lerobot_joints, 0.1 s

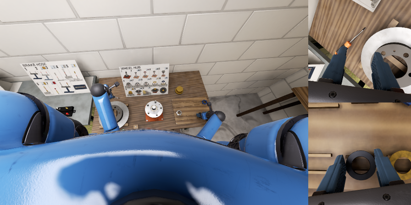R joints 40 -6 90 19 -74 116, 392 -388 36, 35 12 -93, 34 -94 0, 50. L joints 21 -8 129 0 -97 100, 426 350 246, 39 16 -91, -77 -48 -41, 44. Torso joints 823. Base. Camera 89 4 917, 40 3 -92, 8 -100 0
{"right_j1.pos": 40.5, "right_j2.pos": -6.4, "right_j3.pos": 90.3, "right_j4.pos": 19.5, "right_j5.pos": -73.6, "right_j6.pos": 115.6, "right_grip.pos": 53, "left_j1.pos": 21.2, "left_j2.pos": -7.9, "left_j3.pos": 129.4, "left_j4.pos": -0.2, "left_j5.pos": -96.7, "left_j6.pos": 99.9, "left_grip.pos": 47, "t1.pos": 823.0, "forward.pos": 0.0, "left.pos": 0.0, "turn_left.pos": 0.0}

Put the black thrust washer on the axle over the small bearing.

{"right_j1.pos": 37.6, "right_j2.pos": -9.0, "right_j3.pos": 98.7, "right_j4.pos": 19.0, "right_j5.pos": -79.1, "right_j6.pos": 118.4, "right_grip.pos": 44, "left_j1.pos": 21.4, "left_j2.pos": -7.9, "left_j3.pos": 129.4, "left_j4.pos": -0.1, "left_j5.pos": -96.7, "left_j6.pos": 99.8, "left_grip.pos": 47, "t1.pos": 823.0, "forward.pos": 0.0, "left.pos": 0.1, "turn_left.pos": 0.0}
